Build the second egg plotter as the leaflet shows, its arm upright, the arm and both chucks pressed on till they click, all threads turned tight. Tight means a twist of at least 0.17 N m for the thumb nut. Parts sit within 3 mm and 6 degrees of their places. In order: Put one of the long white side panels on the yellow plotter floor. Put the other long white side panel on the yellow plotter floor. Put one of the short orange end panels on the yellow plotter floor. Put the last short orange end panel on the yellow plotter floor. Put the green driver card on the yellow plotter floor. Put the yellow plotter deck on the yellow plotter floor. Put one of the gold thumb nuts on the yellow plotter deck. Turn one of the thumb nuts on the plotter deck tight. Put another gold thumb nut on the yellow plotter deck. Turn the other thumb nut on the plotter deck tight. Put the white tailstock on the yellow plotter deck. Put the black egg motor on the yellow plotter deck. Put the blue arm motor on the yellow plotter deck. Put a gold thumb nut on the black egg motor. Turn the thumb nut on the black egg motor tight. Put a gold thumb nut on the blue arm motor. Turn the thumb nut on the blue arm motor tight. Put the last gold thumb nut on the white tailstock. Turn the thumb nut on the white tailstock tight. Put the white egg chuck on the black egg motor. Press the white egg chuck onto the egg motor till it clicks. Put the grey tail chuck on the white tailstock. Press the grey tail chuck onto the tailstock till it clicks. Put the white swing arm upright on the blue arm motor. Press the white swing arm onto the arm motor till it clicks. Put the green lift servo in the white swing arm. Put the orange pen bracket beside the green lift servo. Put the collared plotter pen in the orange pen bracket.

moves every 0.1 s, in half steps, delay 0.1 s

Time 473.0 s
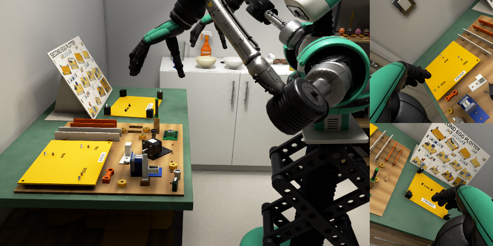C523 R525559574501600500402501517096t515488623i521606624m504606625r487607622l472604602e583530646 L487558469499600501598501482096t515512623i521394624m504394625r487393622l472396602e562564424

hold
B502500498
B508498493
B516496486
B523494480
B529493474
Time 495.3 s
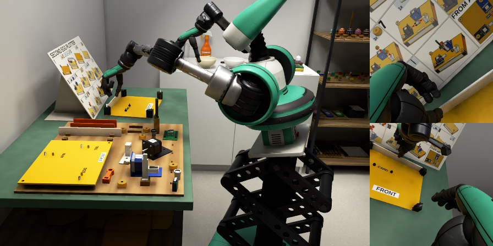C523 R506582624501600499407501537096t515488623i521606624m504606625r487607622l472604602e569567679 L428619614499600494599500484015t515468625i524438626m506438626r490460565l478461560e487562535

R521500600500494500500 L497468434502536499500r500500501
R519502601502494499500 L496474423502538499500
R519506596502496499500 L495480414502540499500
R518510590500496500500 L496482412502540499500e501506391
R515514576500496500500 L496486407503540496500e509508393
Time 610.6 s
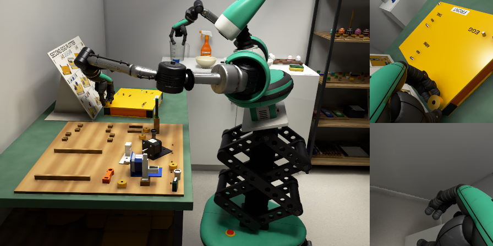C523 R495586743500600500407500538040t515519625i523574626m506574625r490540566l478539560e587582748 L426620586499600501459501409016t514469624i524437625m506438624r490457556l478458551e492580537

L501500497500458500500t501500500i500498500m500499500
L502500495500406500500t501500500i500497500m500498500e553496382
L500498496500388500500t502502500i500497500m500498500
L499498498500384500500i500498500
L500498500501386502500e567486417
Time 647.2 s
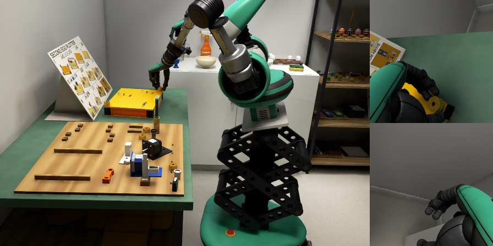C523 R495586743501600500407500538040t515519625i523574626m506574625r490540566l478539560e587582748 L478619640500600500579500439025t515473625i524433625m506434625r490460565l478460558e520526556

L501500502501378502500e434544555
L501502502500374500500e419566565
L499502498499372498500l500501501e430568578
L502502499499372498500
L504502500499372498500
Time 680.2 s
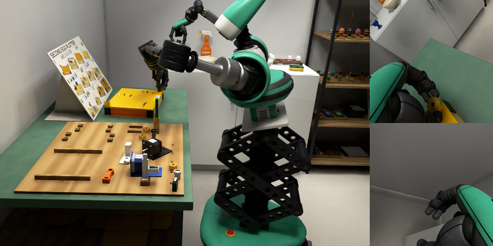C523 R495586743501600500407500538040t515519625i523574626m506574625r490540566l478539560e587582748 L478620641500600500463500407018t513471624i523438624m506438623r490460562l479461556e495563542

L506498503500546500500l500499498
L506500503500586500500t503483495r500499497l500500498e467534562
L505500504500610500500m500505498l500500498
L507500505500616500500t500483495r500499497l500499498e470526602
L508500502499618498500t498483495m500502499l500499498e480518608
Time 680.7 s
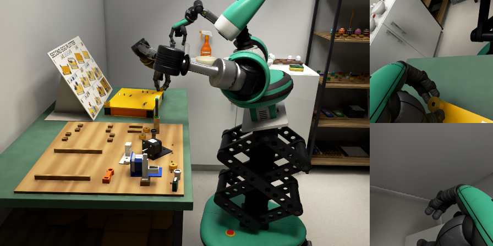C523 R495586743501600500407500538040t515519625i523574626m506574625r490540566l478539560e587583748 L478620641499600501418500442017t518471624i523438624m506440623r490459558l479460553e490569551

L508498502497618499500t495483495i499505499r500499498
L508498502497618499500l500499499e499506605
L508500502497602499500t495488497i500504499
L506498503500530500500t498496499i500501500m500501500
L507498505500448500500t498501500i500499500m500501500r500500501l500501501e498498462
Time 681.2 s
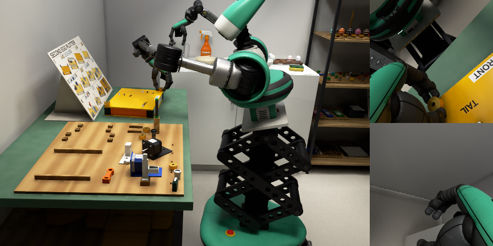C523 R495586743501600500407500538040t515519625i523574626m506574625r490540566l478539560e587583748 L479620640500600501404500530016t522470624i523439624m506440623r490458556l478458551e488572575

L506498503500398500500t497502500i500498500m500499500e500490419
L504498503500386500500i500497500m500498500
L501500502502384499500i500498500e512490394
L500500500502384499500i500499500m500499500e522480396
L501500497502384499500t502496499i500501500
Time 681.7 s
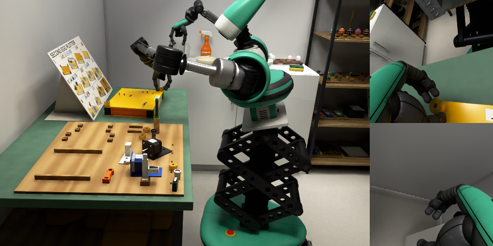C523 R495586743501600500407500538040t515519625i523574626m506574625r490540566l478539560e588582748 L479620642499600500416499446024t517476625i523436625m506438624r490458557l478459552e488570558

Re500500500 L504498498502392499500t498497500i501500501m501499502r500502509l501502508e536462415
L502498499504428500500t497495499i500498500m501498501l501502507
L501496502503468501500t498490498i500501500m500501500r500501506l501501505
Lt501484496i499504499m500504498r500499498l500499498
Lt502481495i499506499m499506498r500500497l501500497
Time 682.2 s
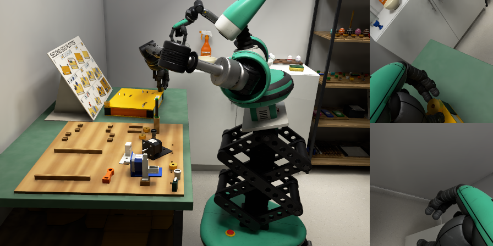C523 R495586743501600500407500538040t515519625i523574626m506574625r490540566l478539560e587582748 L479620641500600500463500407022t515474625i523436625m506438624r490460565l479461559e495564541

L503498501500500500500i499505498r500500497l501499497
Lt501481495i500504499m500505498r500500497l501499498
Li500504499m500506498l500499498
Lt503474491i499508498m500509496r500500497l500500498
Lt503470489i499509497m499511496r500500497l500500498
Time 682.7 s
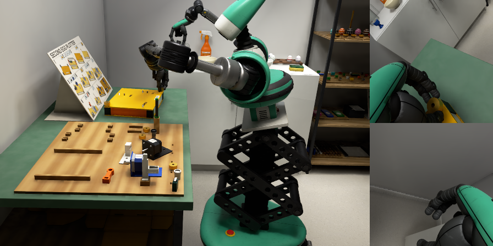C523 R495586743501600500407500538040t515519625i523574626m506574625r490540566l478539560e587582748 L479620641500600500463500407017t515472624i523439624m506440624r490459561l479460555e495564541

L502500504500512500500t504469488i499510496m500512495l500499498
L502500504500532500500t504469488r500499498l500499498
L500500504500548500500m500511495e480520535
L502500504500556500500t502469488r499499499l500499499
L505500504500546500500t499470488r499499499
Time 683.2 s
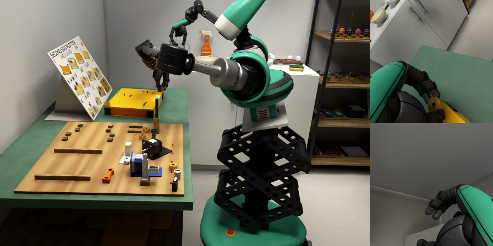C523 R495586743501600500407500538040t515519625i523574626m506574625r490540566l478539560e587582748 L478620641500600500444500417015t519471624i524440624m506442624r491459557l479459552e493566544

L504500503500526500500
hold
Lt494470488i498511496r500499499
hold
L505500502500504500500
L506500503500514500500
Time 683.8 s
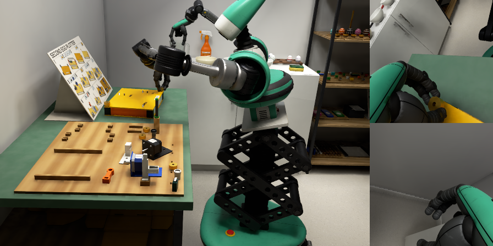C523 R495586743501600500407500538040t515519625i523574626m506574625r490540566l478539560e587582748 L478620641500600501431500427014t521470624i524440624m506443624r490457556l478458551e491569549

L506502503500524500500t493471488
L506502503500532500500e493502529
L505500502500532500500t491470488i498510497m500508496
L505500502500522500500
hold
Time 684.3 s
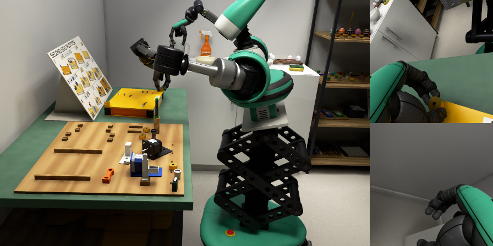C523 R495586743500600500407500538040t515519625i523574626m506574625r490540566l478539560e587582748 L478620641499600501419500442014t521470624i524440624m506443623r490457556l478458551e489569553

hold
Lt493478492i499508497m500506497
Lt497492498i500503499m500502499
Lt500501500i500499500m500499500
Lt500501500
Lt499501500i500497500m500497500
Lt499501499i500497500m500497500
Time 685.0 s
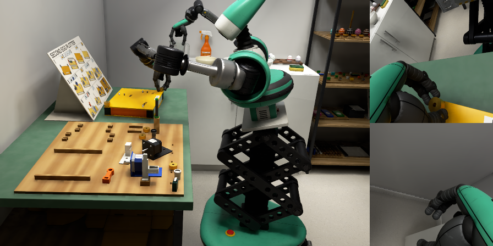C523 R495586743501600500407500538040t515519625i523574626m506574625r490540566l478539560e587582748 L479620641500600501418500443018t522473625i524439624m505442624r490457556l478458551e489570554

Lt499502499i500496500m500496500
Lt499502499i500498500
L501500502500494500500t498501500
L500502500498458501500t499500500
L500502500498418501500e523478433
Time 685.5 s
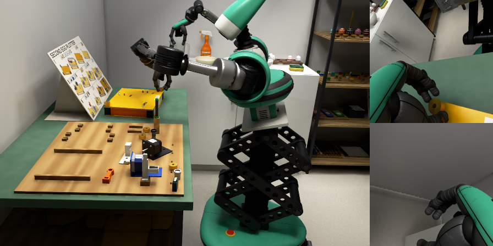C523 R495586743500600500407500538040t515519625i523574626m506574625r490540566l478539560e587582748 L479620642500600501418500443025t521476624i524435624m505437624r490457556l478458551e489570554

Re500502500 L499502498500396500500t500499500e537460424
L502500499502398499500t495500501i500500501m501499502r500502510l501503509
L502500499504434498500i500502501m501500502
L503502501503474501500t497500500i500500501m501498501
Lt499493499i500502500m500502500r500500502l500500502
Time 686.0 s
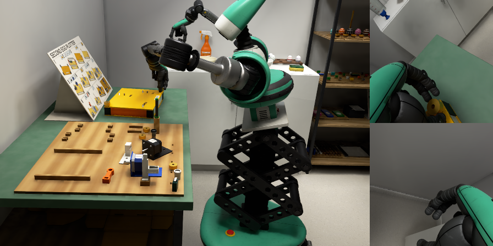C523 R495586743500600500407500538040t515519625i523574626m506574625r490540566l478539560e587582748 L479620642500600500476500403026t516477625i524435625m506436625r490460563l479461558e496562540

Lt501486497i499504499m500505498r500500498l500500498
Lt501479495i499508497m500509497r500500497
Lr500500497l501500497
Lr500500497l501499497
Lt502475492i499506498m499510496r500500497
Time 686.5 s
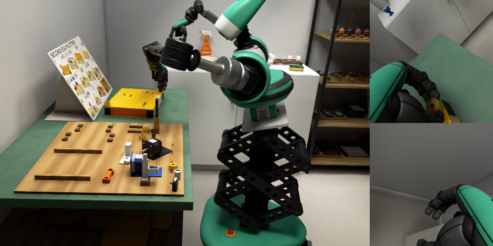C523 R495586743500600500407500538040t515519625i523574626m506574625r490540566l478539560e587582748 L479620641499600500477500403017t516473624i523441624m507440624r490459563l479461557e496561539

Lt502471490i499508498m499511495l500500498
L499502503502512499500t502470489i499509497m499512494r500500497l500500498
L496502502502532499500l500500498e485522515
L495502503500550500500i498509497r500499497l500499498
L497502504500556500500m499512495l500499498
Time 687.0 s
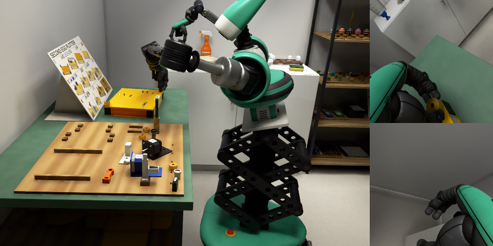C523 R495586743500600500407500538040t515519625i523574626m506574625r490540566l478539560e587583748 L479620641500600500469500405015t518471624i524442624m506441624r490460559l479460554e495563540

L497502504500546500500t497472489i498511496r500499498e481522533
hold
Lt493472489r500499499l500499499
L499502503503502501500
Lt491472489r499499499
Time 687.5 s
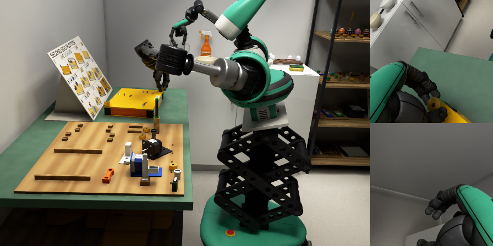C523 R495586743500600500407500538040t515519625i523574626m506574625r490540566l478539560e587582748 L479620641500600500443500418013t523470624i524441624m505443624r490458557l478459552e492567546

L497502504500502500500
hold
Lt490473489r500499500
L497502504501504502500
L497502504501516502500t488473489
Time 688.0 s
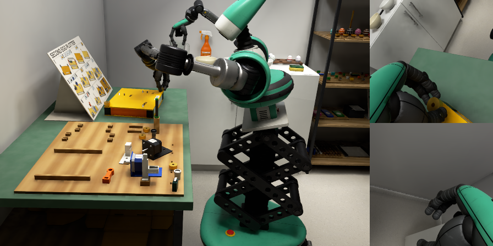C523 R495586743500600500407500538040t515519625i523574626m506574625r490540566l478539560e587582748 L479620641500600500443500418013t522470624i524441624m505443624r490457556l478458551e492567546

L496502505500528500500
L497502506500536500500e488508533
L497502506500536500500t486473489
L498502505500524500500
hold
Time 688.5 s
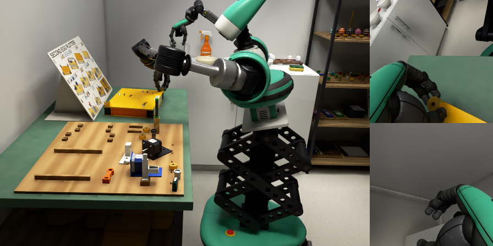C523 R495586743500600500407500538040t515519625i523574626m506574625r490540566l478539560e587583748 L478621641500600500427500432014t518470624i524440625m505443624r490457556l478458551e490569551

Li497513495m501508496
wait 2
Lt496486496i499507498m500504498
Lt500499500i501500500m499500500
Lt500501500i500499500m499499500
Lt499501500i500498500m500498500
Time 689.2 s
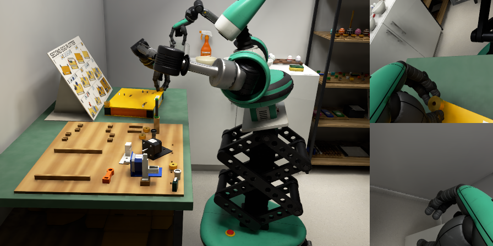C523 R495586743500600500407500538040t515519625i523574626m506574625r490540566l478539560e587583749 L478620641500600500424500435016t516472624i524439625m505443624r490457556l478458551e490569552

Lt499501500i500498500m500497500
Lt499502499i500497500m500497500
Lt498503500i500496500m500493501r500502503l501502502
Li500496500m501493501r500503504l501503503
Lt497502500m501494501r500502507l501502505
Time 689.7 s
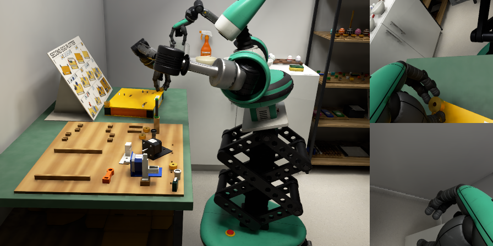C523 R495586743500600500407500538040t515519625i523574626m506574625r490540566l478539560e587583749 L478620642500600500424500435022t517474624i524435625m505439624r490457557l478459551e490569552

hold
L498496501t496502500m501498500r500501503l500500503
L499486498i499499500r500500502
L499462494502496499500t498500501r500500502l500500502
L497432486503486501500t501498500r500500502e514468479
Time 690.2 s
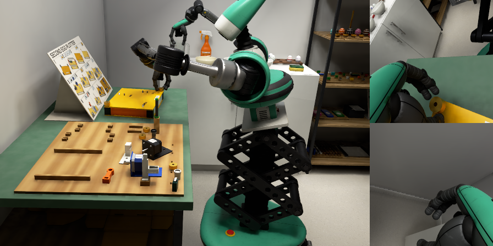C523 R495586743501600500407500538040t515519625i523574626m506574625r490540566l478539560e587583749 L478620642500600500424500435029t514477624i524432625m506432625r490460563l478461557e490569552

L497410472501478502500r500500502l501500502e524456465
L494404455500470500500e531460447
L491414439499464498500e537470433
L487428428500460500500e542478426
L485440420500460500500e546486424
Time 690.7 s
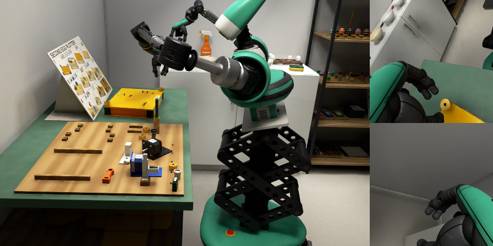C523 R495586743500600500407500538040t515519625i523574626m506574625r490540566l478539560e587582748 L477600633500600501439500421028t514475624i523432625m507432625r490460566l479461559e496561542

L487454416499460498500e547496426
L485460413499460498500e551502425
L487468412500460500500e553506429
L487474412500460500500
L485478413500460500500
